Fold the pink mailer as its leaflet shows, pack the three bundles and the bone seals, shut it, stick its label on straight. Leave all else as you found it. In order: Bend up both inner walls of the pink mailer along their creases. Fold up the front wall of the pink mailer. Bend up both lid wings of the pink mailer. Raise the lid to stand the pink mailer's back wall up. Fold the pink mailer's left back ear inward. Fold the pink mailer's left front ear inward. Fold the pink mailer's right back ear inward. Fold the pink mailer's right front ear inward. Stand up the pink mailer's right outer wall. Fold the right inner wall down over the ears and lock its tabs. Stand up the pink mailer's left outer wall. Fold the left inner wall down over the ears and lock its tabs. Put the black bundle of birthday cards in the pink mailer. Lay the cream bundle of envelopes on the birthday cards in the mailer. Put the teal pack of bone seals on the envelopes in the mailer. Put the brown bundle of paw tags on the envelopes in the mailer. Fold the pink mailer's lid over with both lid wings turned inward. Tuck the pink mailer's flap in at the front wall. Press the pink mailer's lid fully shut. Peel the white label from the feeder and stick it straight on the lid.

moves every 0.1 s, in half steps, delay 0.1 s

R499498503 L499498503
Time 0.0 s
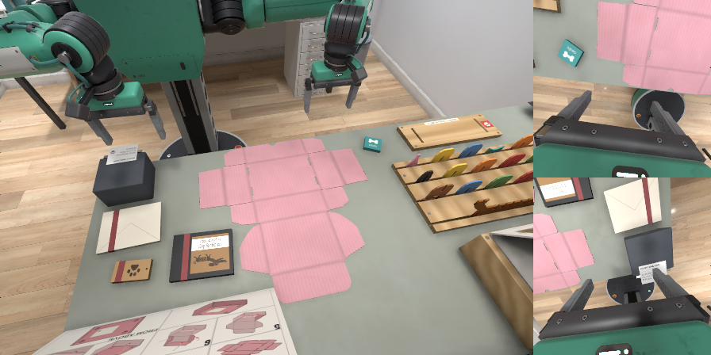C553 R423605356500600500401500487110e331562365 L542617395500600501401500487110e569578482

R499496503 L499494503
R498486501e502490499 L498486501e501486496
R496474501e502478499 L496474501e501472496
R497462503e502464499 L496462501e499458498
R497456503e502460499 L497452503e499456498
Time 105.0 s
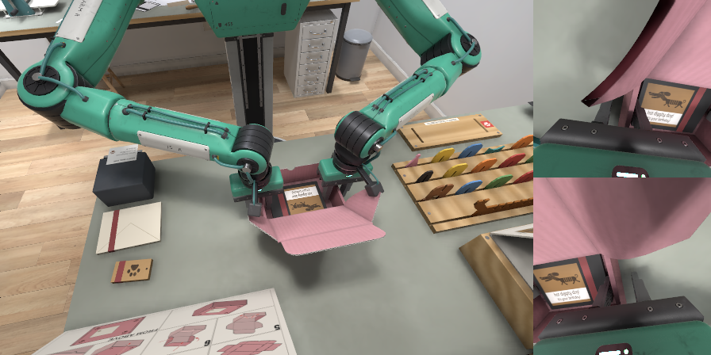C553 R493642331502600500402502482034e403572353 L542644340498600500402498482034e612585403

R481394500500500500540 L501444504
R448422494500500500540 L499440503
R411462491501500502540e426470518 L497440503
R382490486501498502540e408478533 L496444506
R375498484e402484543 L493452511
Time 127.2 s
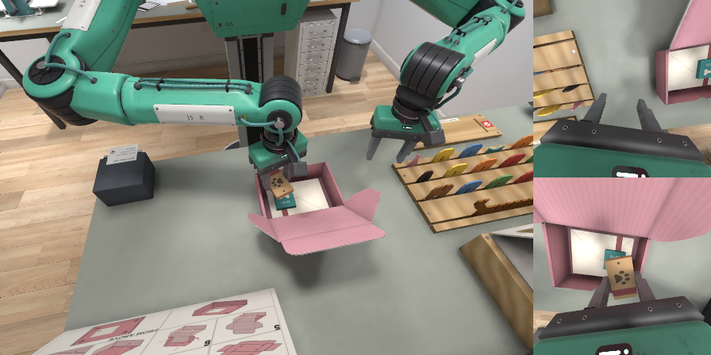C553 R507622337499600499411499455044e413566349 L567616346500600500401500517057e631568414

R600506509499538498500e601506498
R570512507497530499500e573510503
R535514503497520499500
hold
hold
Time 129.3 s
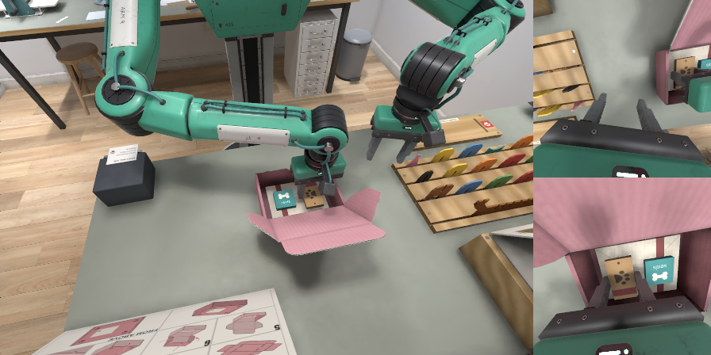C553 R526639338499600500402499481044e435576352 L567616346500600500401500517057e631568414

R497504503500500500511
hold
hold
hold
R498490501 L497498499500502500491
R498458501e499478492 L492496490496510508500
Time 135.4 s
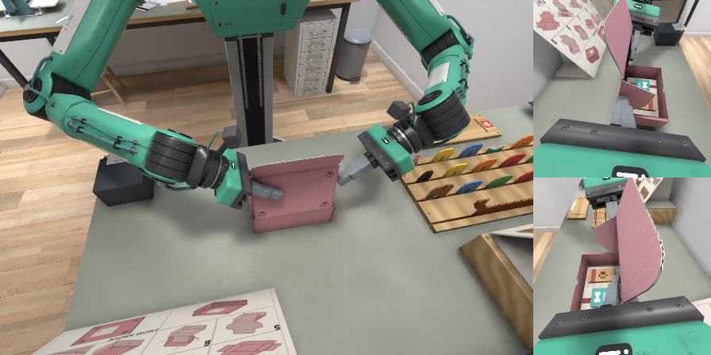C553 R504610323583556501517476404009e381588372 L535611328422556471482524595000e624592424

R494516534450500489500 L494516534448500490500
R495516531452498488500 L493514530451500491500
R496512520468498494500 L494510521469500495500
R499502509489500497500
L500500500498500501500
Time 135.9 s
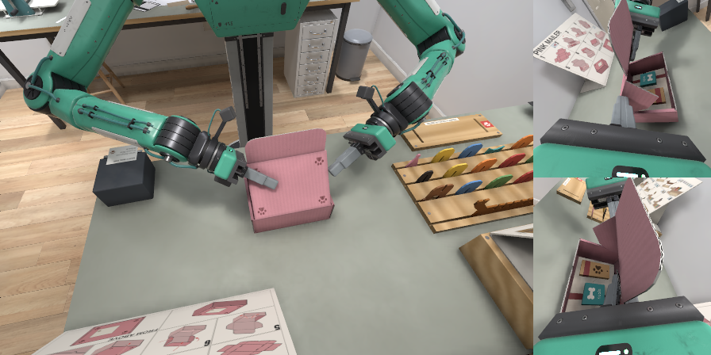C553 R502614331587545480514438423009e372592382 L534614336426545450485561578000e628596439

hold
hold
hold
hold
R499498503
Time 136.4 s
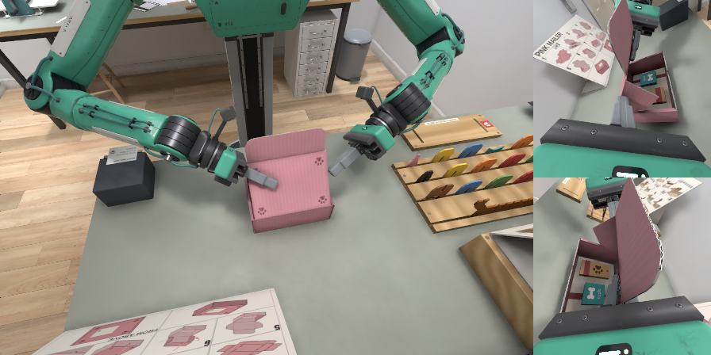C553 R502614330587545480514438423009e372592382 L534614336426545450485562577000e628596439

hold
L499498503
R499496504
hold
R499498503
hold
L499500504500500500540
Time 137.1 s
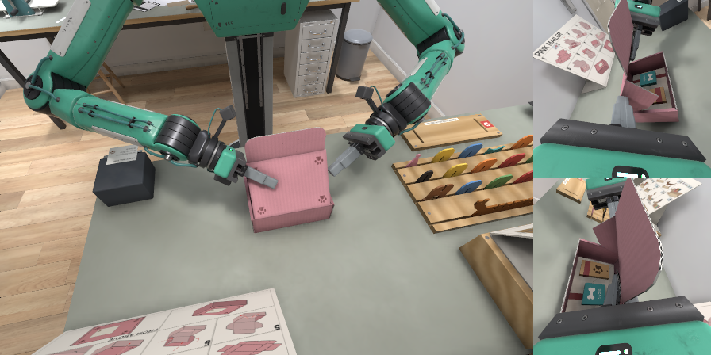C553 R502614331587545480514438423009e372592383 L534614336426545450485562577000e628596439

L506504513500498500540
L513508519500498500540
L511508515499498498524
L501504504
L484502497
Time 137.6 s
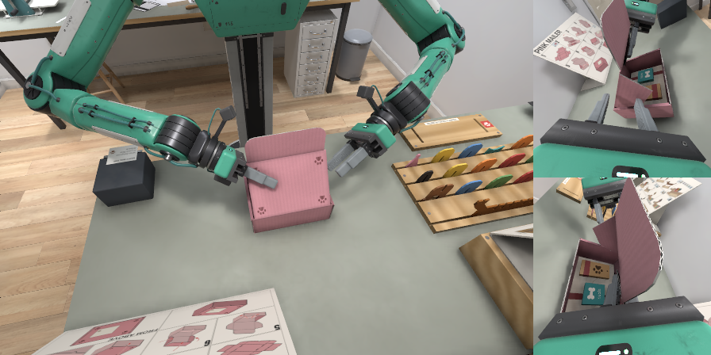C553 R502614331587545480514438423008e372592383 L536616338427545449485562577047e629595442

L468500494
L465498495
L466494494500500500496
L471490495
L473490494501502502482
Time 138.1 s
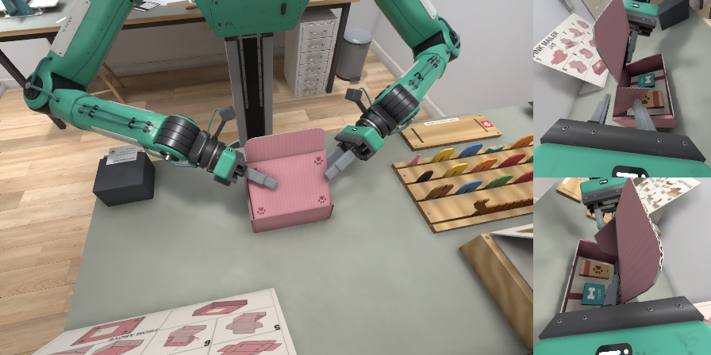C553 R502614331587545480514438422009e372592383 L529616336427545449485562577043e626598439

L484490495
L492490494
hold
hold
L501498502498500501475
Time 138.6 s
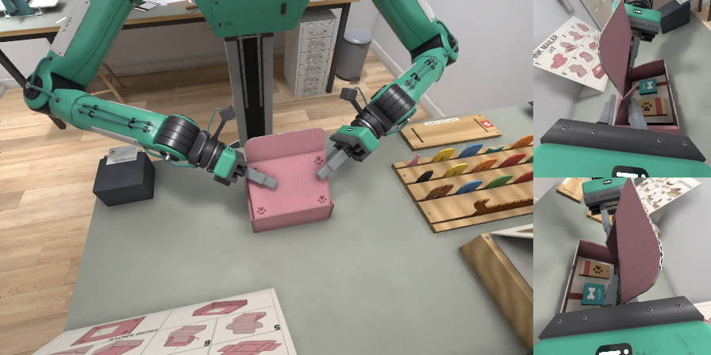C553 R502614331587545480514438422008e372592383 L526614335426545450485562577025e623599435

hold
hold
hold
hold
hold
hold
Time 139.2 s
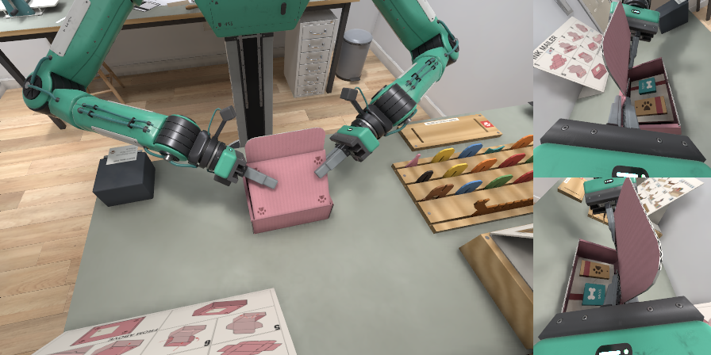C553 R502614331587546481515438423008e372592382 L526615335426545451486562577005e623599435

hold
R494500506499500496517
R482500508499498498519
R448494509499500503500
R421482503498506507504
R406470495498514520500
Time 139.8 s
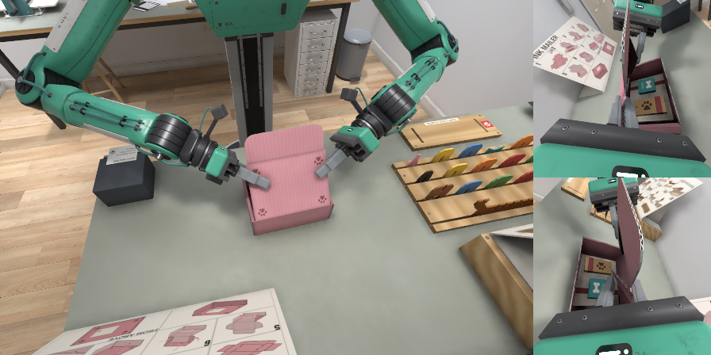C553 R498614332587546481516438423028e368590384 L526615335426545450486562577005e623599435

R415460484502520531525
R451444466511520545500
R493432454521518552500
R534430462527518556500
R562440484530516560500
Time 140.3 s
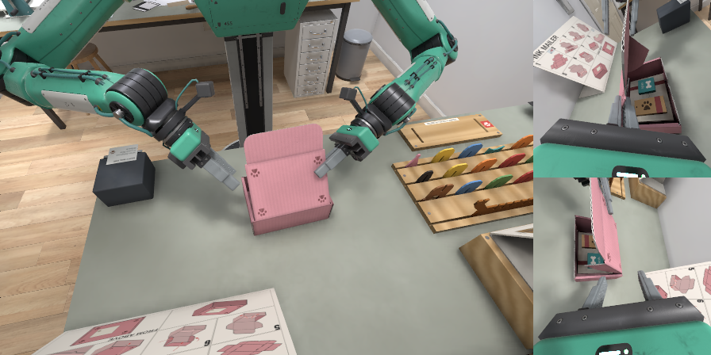C553 R482601324561575474523452415057e364577379 L526615335426545450485562577004e623599435

R580456514530516560500
R592468535531516561500
R592488556531518561500e687442415
R584502569528518558500e669432438
R552526569510512537500e602460471
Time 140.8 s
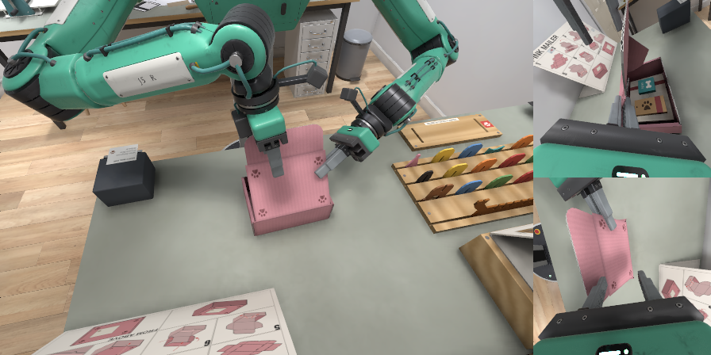C553 R503595330512599494523491403057e405564350 L526615335426545450485562577004e623599435

R522546560494504513500e532502496 L497496503
R500556538491500499500 L494494502500498500500
R496552514497500497497
R500544500 L497496497
R502540499499500498493
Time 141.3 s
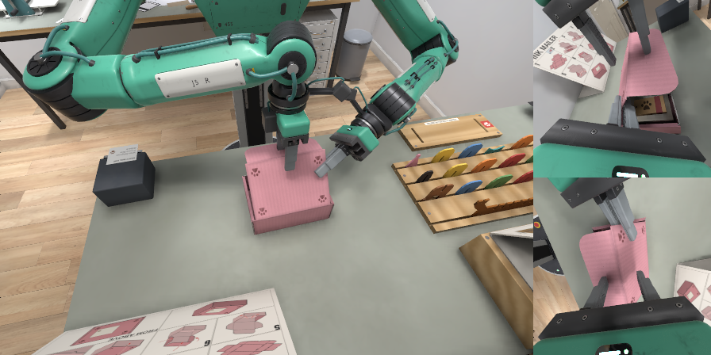C553 R508606340501600493521493402054e417563348 L526615335426546450486562577005e624599435

R500532500
R498526501497500499491 L497496503496500501500
R496526508484498497500 L495502510485500499500
R494532519471498495500 L496506514470498497500
R493538523464498493500 L494510519463498495500
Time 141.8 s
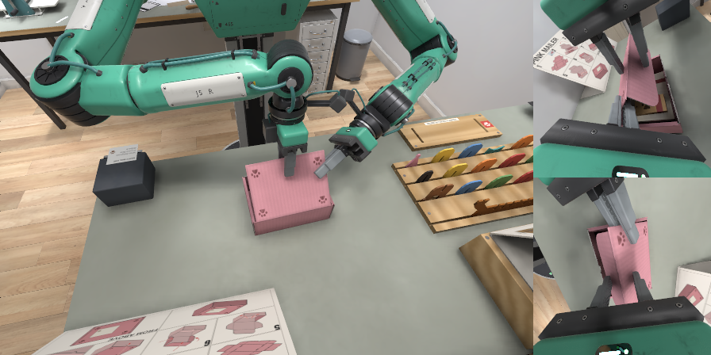C553 R508612339503599488520488403039e416566349 L526616335427544448487565575005e623600436

R492540521463500491500 L494512519463498495500
R493540517466500492500 L495512516465500495500
R492540515466498494500 L494514515465500495500
R493540511466498494500 L496514512465500497500
R493538511468500494500 L496514512468500498500
